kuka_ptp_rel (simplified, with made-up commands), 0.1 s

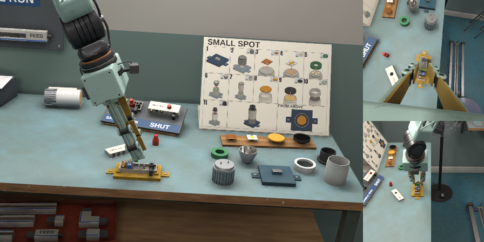R joints -62 42 110 -54 25 -69, 504 646 80, 39 2 -92, 2 -100 -1, 33. Torso joints 162. Camera 612 -471 688, 0 91 -42, 100 2 6

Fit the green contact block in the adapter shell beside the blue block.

PTP_REL {A1 -0.02, A2 0.06, A3 0.08, A4 -0.19, A5 -0.06, A6 0.24}
GRIP(29.1)
